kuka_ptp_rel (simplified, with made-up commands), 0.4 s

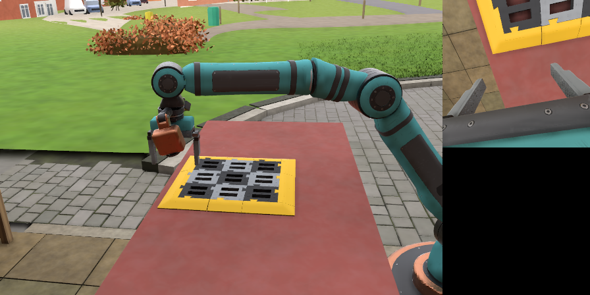R joints -21 31 57 0 92 -78, 898 314 965, 0 0 -100, -99 -15 0, 110. Base. Camera 468 1278 1407, 27 -89 -37, -96 -28 -4

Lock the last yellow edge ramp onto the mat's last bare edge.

PTP_REL {A1 -1.24, A2 4.49, A3 -11.93, A4 -0.05, A5 7.46, A6 0.02}
